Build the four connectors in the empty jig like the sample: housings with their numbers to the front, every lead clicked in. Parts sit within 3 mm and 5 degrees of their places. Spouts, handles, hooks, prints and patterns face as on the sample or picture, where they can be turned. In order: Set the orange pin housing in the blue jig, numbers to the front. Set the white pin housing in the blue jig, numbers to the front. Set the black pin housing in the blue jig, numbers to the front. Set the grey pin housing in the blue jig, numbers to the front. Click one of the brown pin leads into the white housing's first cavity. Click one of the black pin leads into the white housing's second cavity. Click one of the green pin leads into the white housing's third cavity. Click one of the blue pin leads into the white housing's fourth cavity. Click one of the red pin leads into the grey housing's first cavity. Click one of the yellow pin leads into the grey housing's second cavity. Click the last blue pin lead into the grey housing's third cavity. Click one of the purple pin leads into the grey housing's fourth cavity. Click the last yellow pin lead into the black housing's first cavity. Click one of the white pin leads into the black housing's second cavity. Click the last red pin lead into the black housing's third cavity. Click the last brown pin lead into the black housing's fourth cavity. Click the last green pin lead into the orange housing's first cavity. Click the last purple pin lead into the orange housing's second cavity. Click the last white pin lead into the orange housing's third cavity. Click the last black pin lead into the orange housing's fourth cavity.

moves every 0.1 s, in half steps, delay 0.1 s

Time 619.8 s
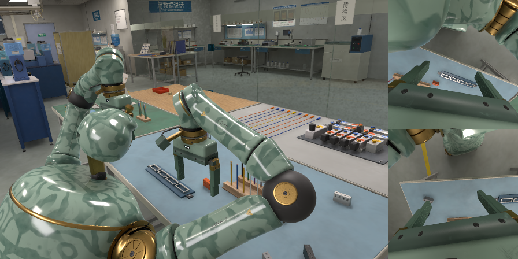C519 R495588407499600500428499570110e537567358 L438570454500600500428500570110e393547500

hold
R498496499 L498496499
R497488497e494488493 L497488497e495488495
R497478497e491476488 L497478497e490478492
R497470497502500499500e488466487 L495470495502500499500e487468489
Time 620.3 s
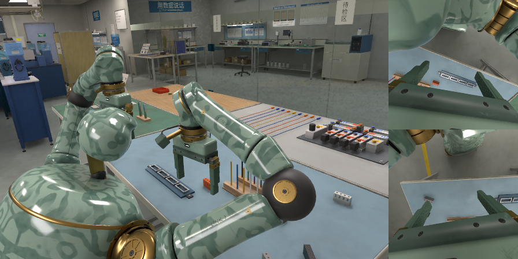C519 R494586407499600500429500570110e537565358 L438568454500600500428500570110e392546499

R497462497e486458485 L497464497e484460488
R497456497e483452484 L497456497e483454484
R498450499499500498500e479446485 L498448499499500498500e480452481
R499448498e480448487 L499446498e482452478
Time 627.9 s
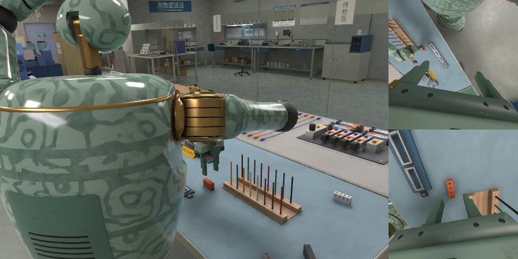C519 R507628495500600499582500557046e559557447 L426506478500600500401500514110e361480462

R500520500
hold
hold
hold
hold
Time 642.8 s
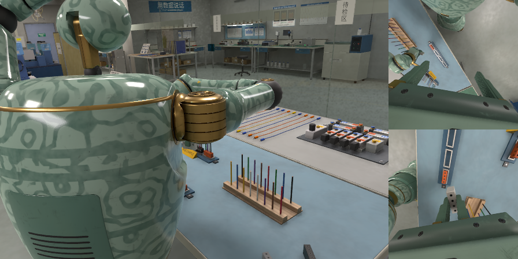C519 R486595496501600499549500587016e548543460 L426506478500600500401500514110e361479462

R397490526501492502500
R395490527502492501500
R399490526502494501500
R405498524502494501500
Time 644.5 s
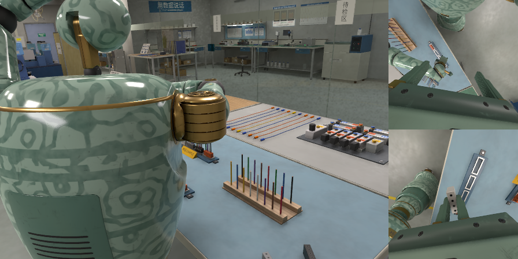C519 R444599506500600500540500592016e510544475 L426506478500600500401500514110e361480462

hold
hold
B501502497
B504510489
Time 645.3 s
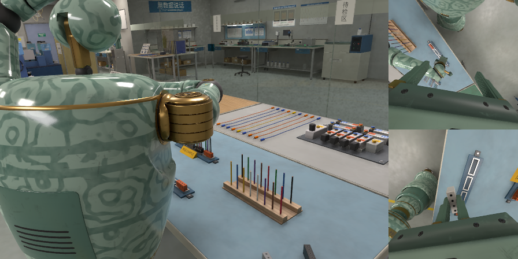C519 R444599511500600500547500588016e507544475 L423506485500600500402500522110e358479471

B522552440
B523556437
B524559434
B525558434
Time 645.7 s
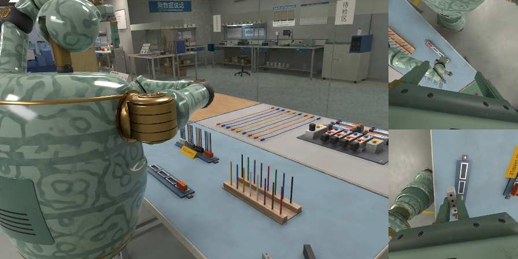C519 R445599522500600500563500578016e501544475 L419506500500600500408500540110e353480498

B524556436
B523553440
B520547447
B516541454
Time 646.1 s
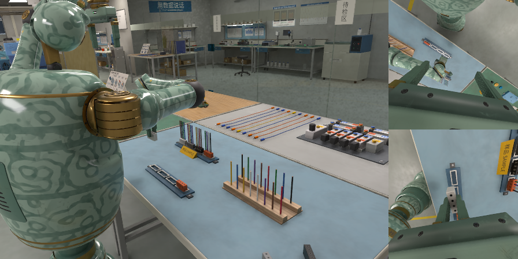C519 R448599534500600500577500564016e493544476 L419506517500600500418500557110e353480528

B512532464
B509523474
B504511487
hold
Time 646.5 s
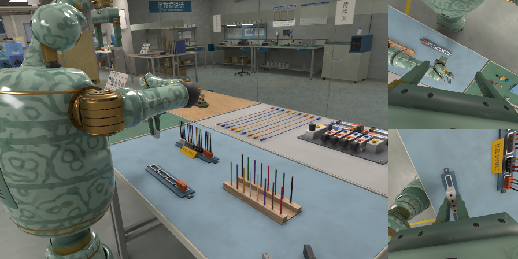C519 R450599539500600499583500556016e489544477 L419506526500600500424500565110e356480545

hold
hold
hold
hold
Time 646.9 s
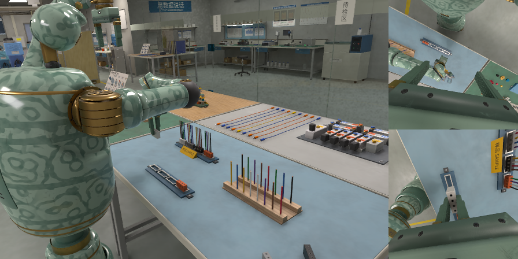C519 R450599539500600500583500556016e489544477 L420506525500600500424500565110e356480546

hold
hold
hold
hold
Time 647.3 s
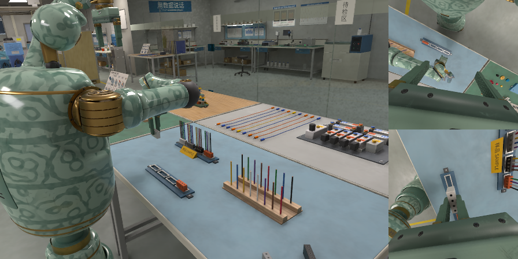C519 R450599539500600500583500556016e489544477 L420506525500600500424500565110e356480546

R496518499
R491540498500498500500
R485564500
R481582499500498500500
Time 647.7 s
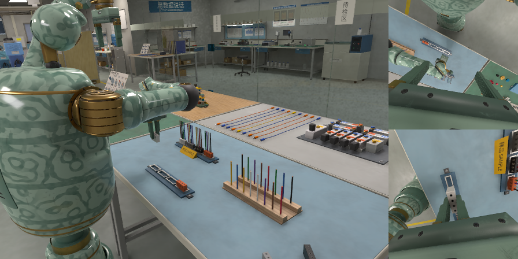C519 R449605539500600499582500557016e488546478 L420506525500600500424500565110e356480546

R479592499502498499500
R479592499502496501500
R485576500
R492556500
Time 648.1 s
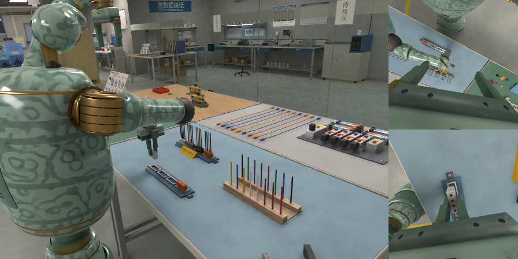C519 R445625539500600500581500558016e484558478 L420506525500600500424500565110e356480546

R498536499
R499518498
hold
hold
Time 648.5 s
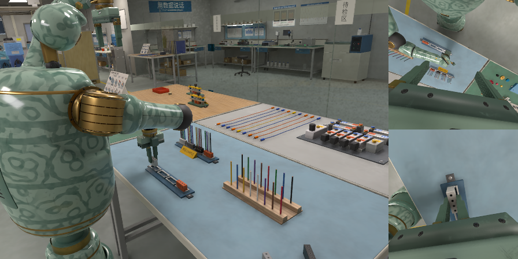C519 R444632539500600500581500558016e482564478 L420506525500600500424500565110e356480546

hold
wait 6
R505506495
R511514489
R509518489
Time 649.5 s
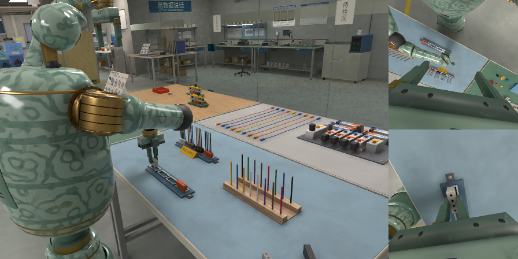C519 R445633538500600500581500558016e482564478 L420506525500600500424500565110e356480546

R503518495
R500520500e493518498
R498518501e491518498
R498510501
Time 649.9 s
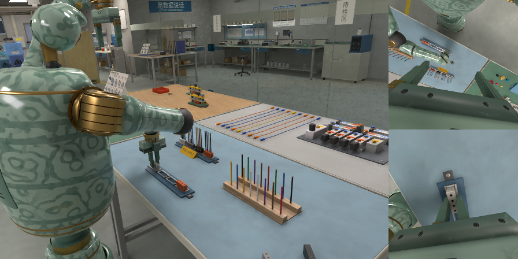C519 R446638537500600500581500558016e483567476 L420506525500600500424500565110e356480546

hold
hold
hold
R498504501502500499518
hold
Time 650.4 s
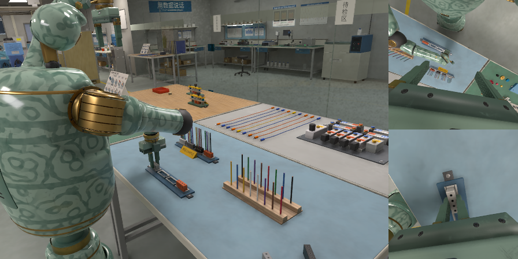C519 R446638537500600499581500558016e482568476 L420506525500600500424500565110e356480546

hold
hold
hold
hold
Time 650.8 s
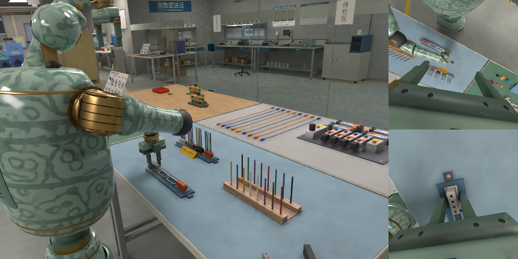C519 R446639537501600500581499558034e482568476 L420506525500600500424500565110e356480546

hold
R500480500500502500512
R505458495500508500500
R519444478500528500500
R536442457500546500500
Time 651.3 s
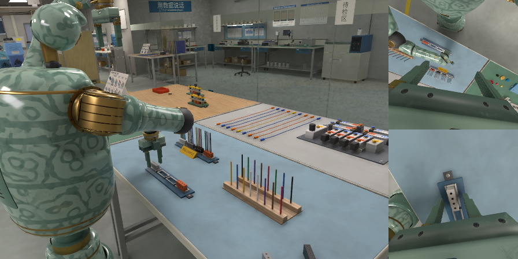C519 R446636537501600500582499557046e484566476 L420506525500600500424500565110e356479546

R553460438501556502500
R564484424499560502500
R569496419498562501500
R570498416498562501500
